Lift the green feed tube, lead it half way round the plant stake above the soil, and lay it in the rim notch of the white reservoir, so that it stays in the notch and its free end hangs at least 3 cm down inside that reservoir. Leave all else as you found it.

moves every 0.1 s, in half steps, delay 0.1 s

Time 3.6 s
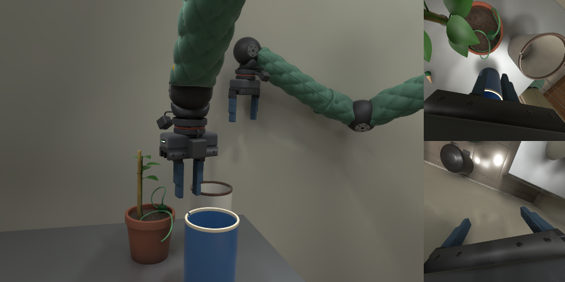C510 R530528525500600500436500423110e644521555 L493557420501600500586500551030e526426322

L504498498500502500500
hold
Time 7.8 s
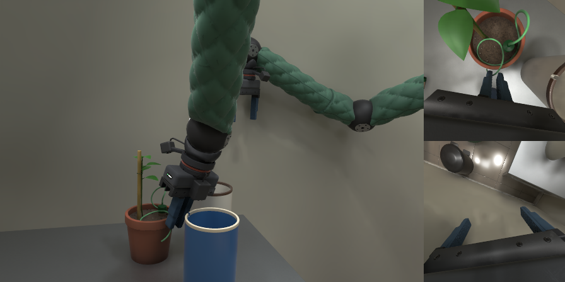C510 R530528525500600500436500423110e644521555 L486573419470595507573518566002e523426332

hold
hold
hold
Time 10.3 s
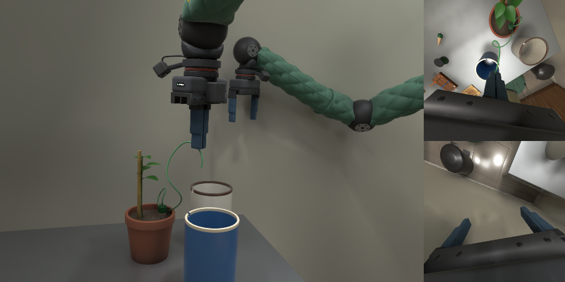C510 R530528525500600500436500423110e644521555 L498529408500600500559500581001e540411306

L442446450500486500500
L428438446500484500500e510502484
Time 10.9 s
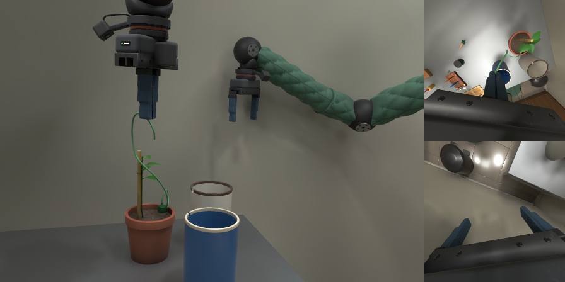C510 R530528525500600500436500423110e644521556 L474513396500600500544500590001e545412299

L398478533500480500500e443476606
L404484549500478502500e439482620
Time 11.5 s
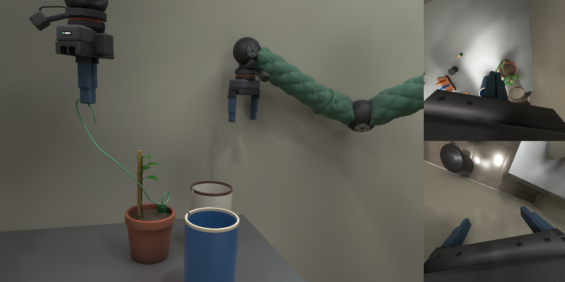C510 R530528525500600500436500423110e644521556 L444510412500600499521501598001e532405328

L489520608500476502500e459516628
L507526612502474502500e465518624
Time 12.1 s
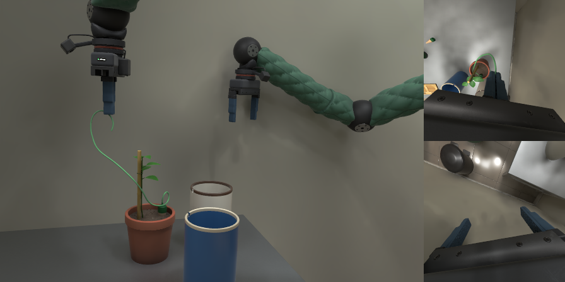C510 R530528525500600500436500423110e644521555 L447520445500600499495501600001e524403360

L588536562500480500500e488522546
L598538551500480500500e490520534
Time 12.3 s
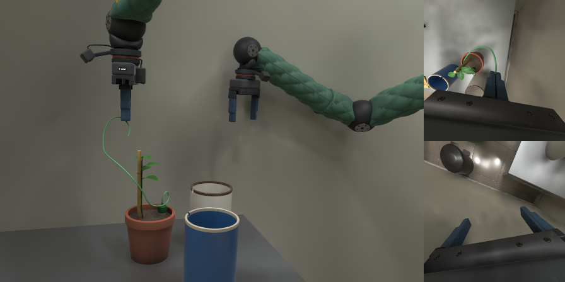C510 R530528525500600500436500423110e644521555 L455524453500600499487501599001e524402366

L602538529502480500500e490520514
L608534517502480500500e492518502
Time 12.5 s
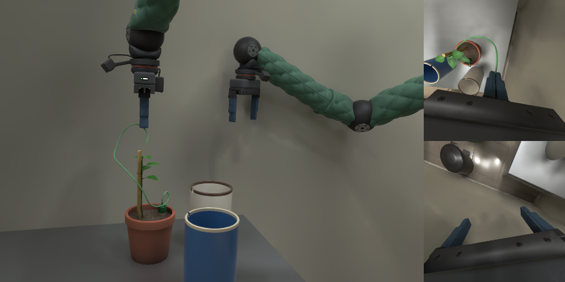C510 R530528525500600500436500423110e644521555 L465528458500600499480501598001e523402368

L610534497500480500500e496510496
L608532479500478500500e500502496
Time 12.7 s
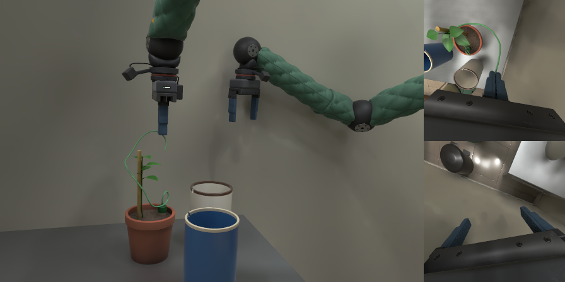C510 R530528525500600500436500423110e644521555 L476532459500600499473500596001e523402366

L602530457500474500500e496514466
L592528441500474500500e496520452
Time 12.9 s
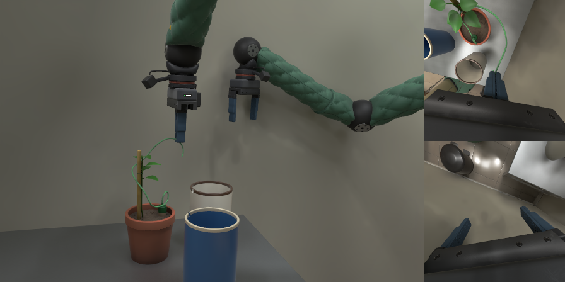C510 R530528525500600500436500423110e644521555 L488536456499600499465500594001e524400365

L574540432500476498500e496520464
L558554436500480498500
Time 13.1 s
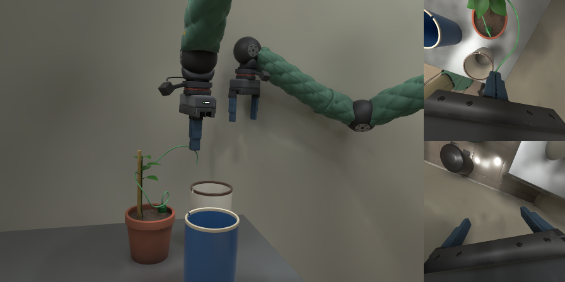C510 R530528525500600500436500423110e643521555 L497540449499600499456500590001e525401358

L526562452500488500500
L500562470
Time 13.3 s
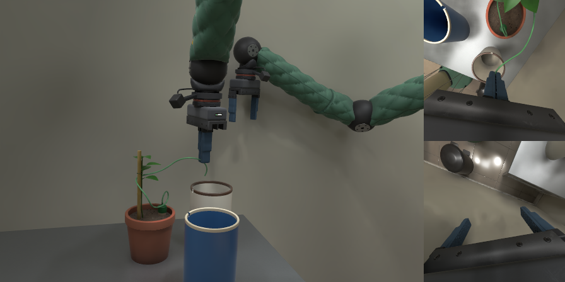C510 R530528525500600500436500423110e644521555 L501546443500600500450500587001e525401355

L488546484
L490530490
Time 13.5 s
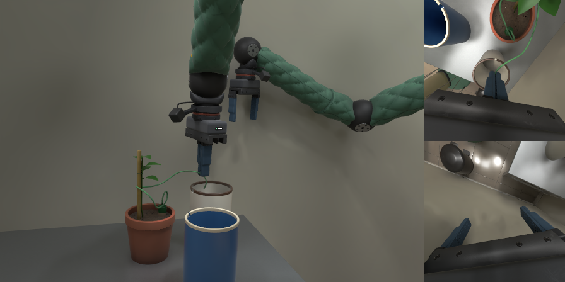C510 R530528525500600500436500423110e643521555 L500553441500600500449500586001e524405355

R504496500 L496510494
L502500498
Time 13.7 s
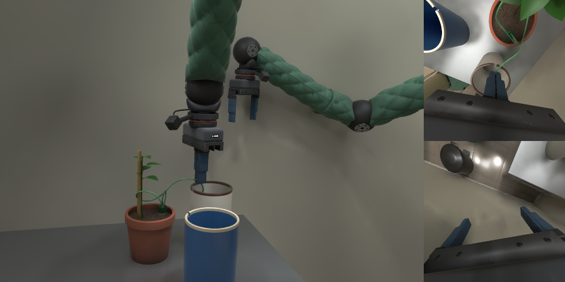C510 R530528525500600500436500423110e643521555 L499556440500600499449500586001e523407355

hold
L504496500
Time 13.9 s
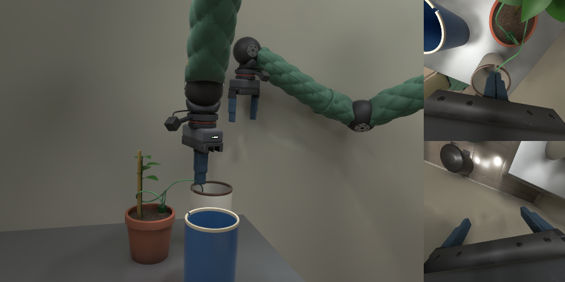C510 R530528525500600500436500423110e643521555 L499556440500600500449500586001e523407355

hold
hold
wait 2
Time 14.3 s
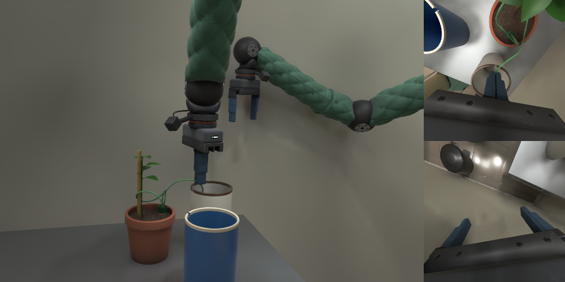C510 R530528525500600500436500423110e644521555 L499556440500600500450500586001e523407355

L504496502
hold
hold
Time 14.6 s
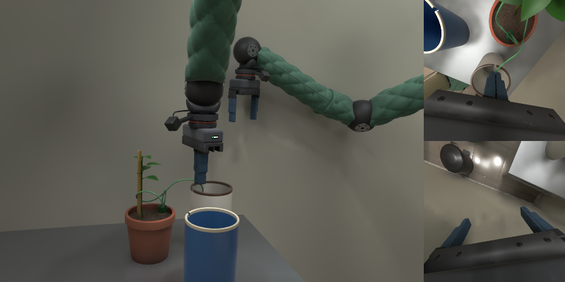C510 R530528525500600500436500423110e644521555 L499556440500600500450500586001e523407356

hold
L502508496
L502518494
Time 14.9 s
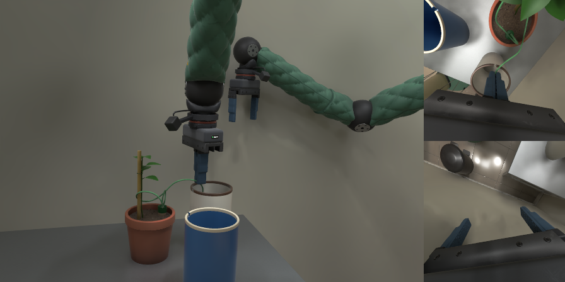C510 R530528525500600500436500423110e644521555 L499556440500600499449500586001e522407356

L502520494
L502512496500500500500
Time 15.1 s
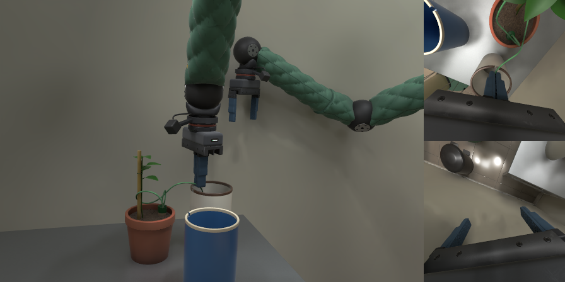C510 R530528525500600500436500423110e643521555 L499557439500600499449501586001e522409356

hold
L504498500
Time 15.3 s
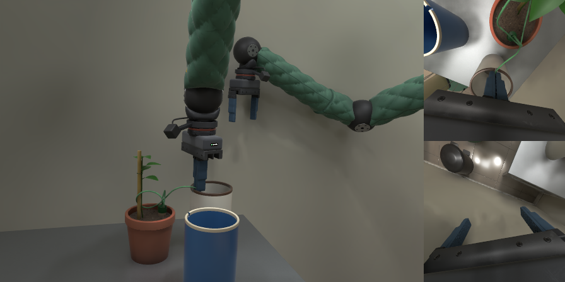C510 R530528525500600500436500423110e643521555 L499560439500600499449501586001e521410356

hold
hold
hold
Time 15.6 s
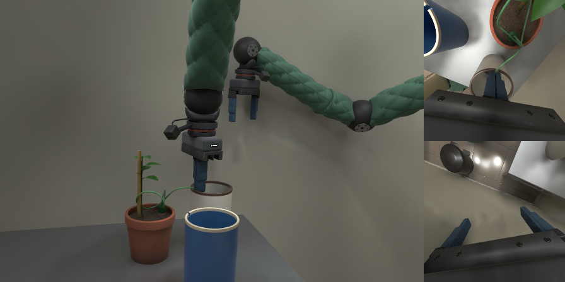C510 R530528525500600500436500423110e643521555 L499560439500600499449501586001e521410357

L502498500
L502500500
L504502500
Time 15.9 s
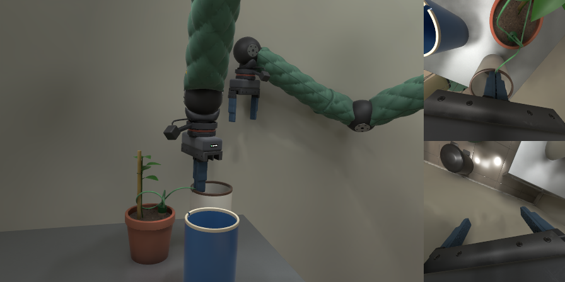C510 R530528525500600500436500423110e643521555 L499560439500600499449501586001e521410357

L504502500
L504504500
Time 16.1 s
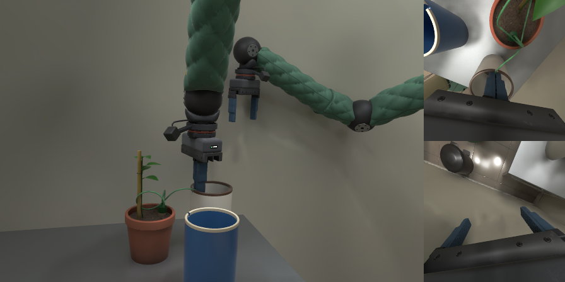C510 R530528525500600500436500423110e643521555 L499561439500600499449501586001e521410357

L502504500
L502504500
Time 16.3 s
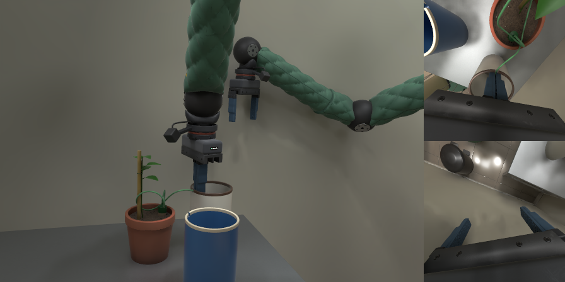C510 R530528525500600500436500423110e643521555 L499562439500600499449501586001e521411357

L502502500
hold
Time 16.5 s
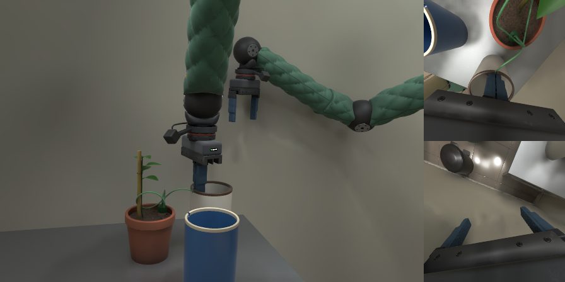C510 R530528525500600500436500423110e643521555 L499563439500600499449501586001e521411358

L504500498
hold
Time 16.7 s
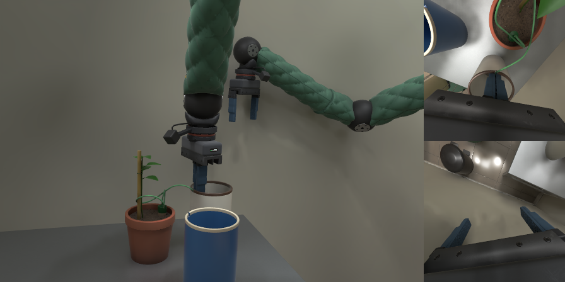C510 R530528525500600500436500423110e643521555 L499563439500600499449501586001e521411358

hold
L502498500
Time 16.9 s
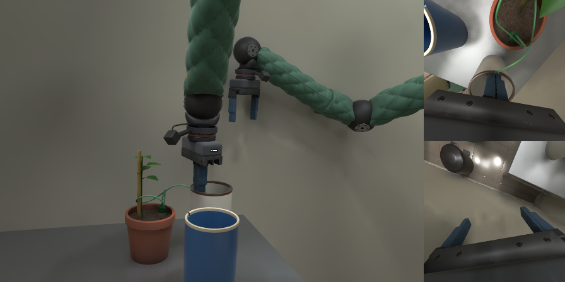C510 R530528525500600500436500423110e643521555 L499563439500600499450501586001e521412358

hold
hold
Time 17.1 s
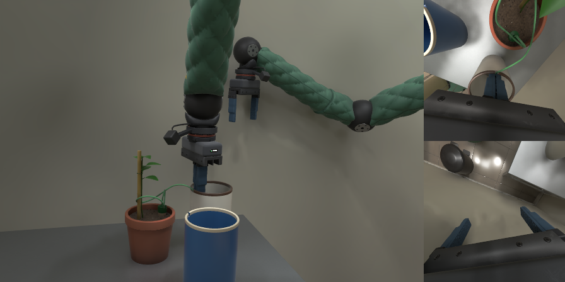C510 R530528525500600500436500423110e643521555 L499563439500600499449501586001e521412358

hold
hold
L506498502500494500500
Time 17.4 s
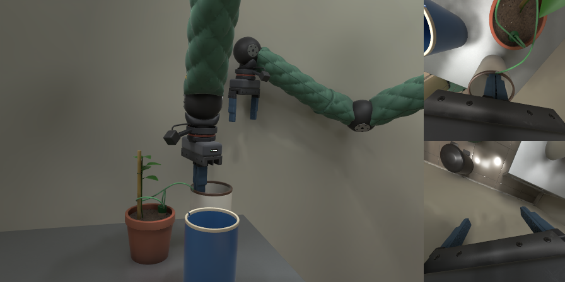C510 R530528525500600500436500423110e643521555 L499563439500600499449501586001e521412358

L510498504500488500500e494508526
L514500506500484500500
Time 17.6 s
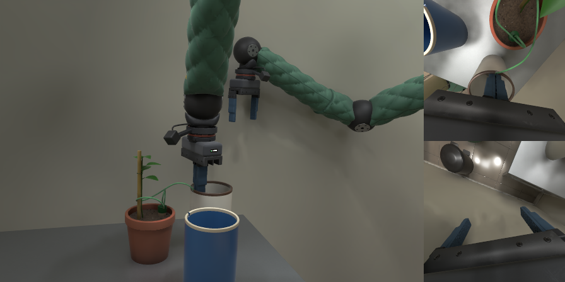C510 R530528525500600500436500423110e643521555 L499563439500600499448501585001e521412358

L516502508500482502500
L518504508500482502500
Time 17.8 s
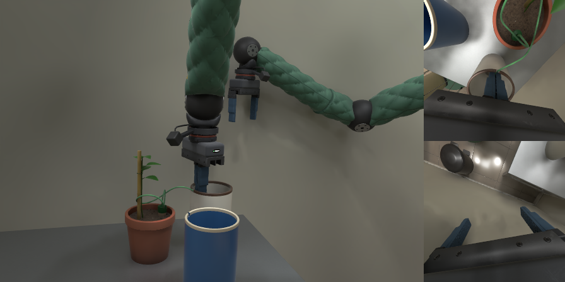C510 R530528525500600500436500423110e643521555 L500563439500600499443501582001e521410360

L518504510500484500500
L516504508500488500500
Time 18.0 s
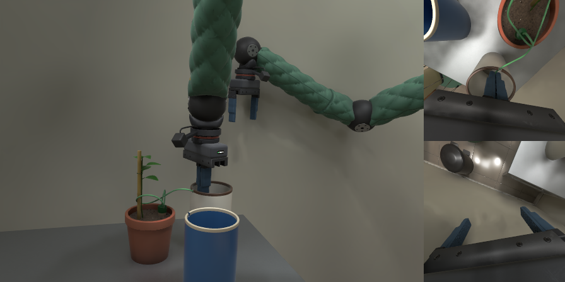C510 R530528525500600500436500423110e643521555 L501564440500600499438500578001e521410362

L512502506500490500500
L508500504
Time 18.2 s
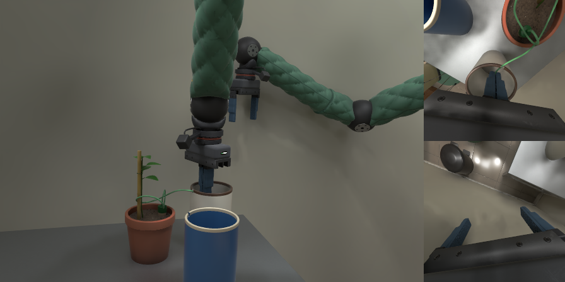C510 R530528525500600500436500423110e643521555 L503565441500600500434500575001e521410364

hold
L504496500
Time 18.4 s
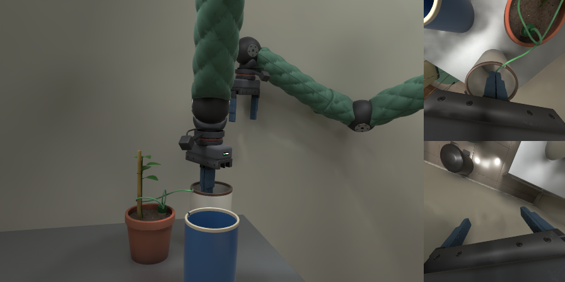C510 R530528525500600500436500423110e643521555 L503565442500600500432500574001e520410365

hold
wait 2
L508502502500500502500e492522510
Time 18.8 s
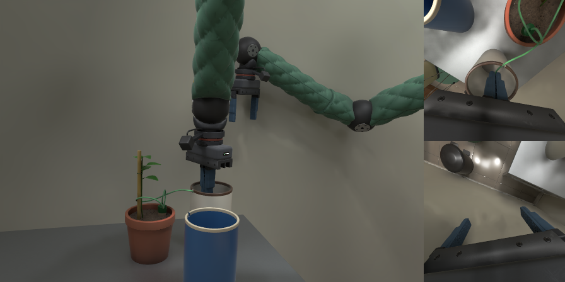C510 R530528525500600500436500423110e644521555 L503565442500600500433500574001e520410365

L514506506498500504500e490526514
L516510508496502506500e488530520
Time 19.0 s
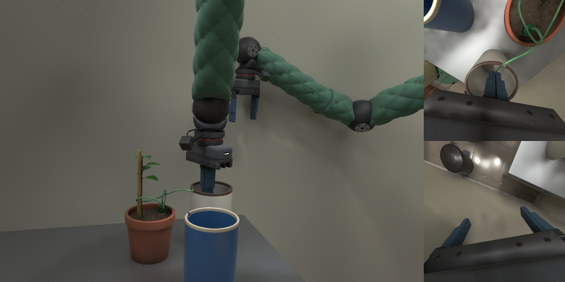C510 R530528525500600500436500423110e644521555 L503566442500600500432500574001e520410365

L516512510496502506500e488530524
L516516506496502506500e488532526
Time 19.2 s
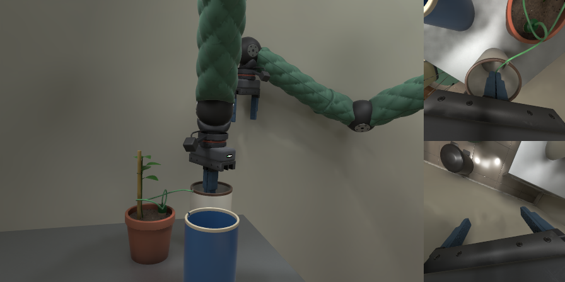C510 R530528525500600500436500423110e644521555 L505567443498600498433500574001e520411366

L514518506494502508500e488532528
L512518506494502508500e488534530
